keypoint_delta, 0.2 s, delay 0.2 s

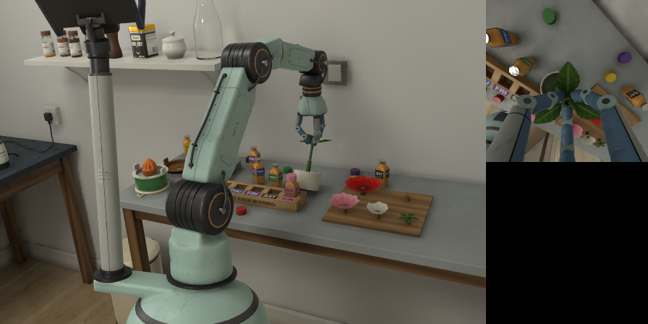R 185 541 1514, -2 100 -2, 95 1 -32, 13, tips 0 -13 145, 13 8 146, -13 8 146. Base. Camera 702, -3 37 93, 100 7 0

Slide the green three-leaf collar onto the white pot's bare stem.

R500500500513500496488500505t499506497i491496495m511494495 B500500500
